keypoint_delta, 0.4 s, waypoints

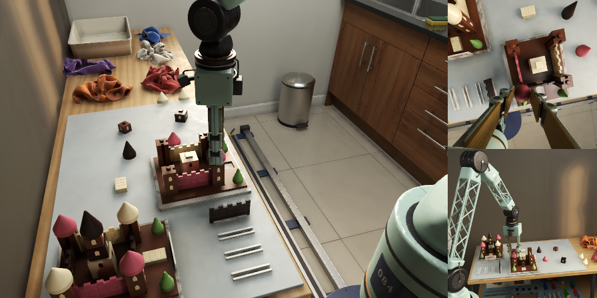R -18 531 710, 0 100 0, 7 0 100, 43. Base. Camera 1454, 0 60 80, 100 0 0

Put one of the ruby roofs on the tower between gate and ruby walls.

R500507500500501505499501496 B500500500
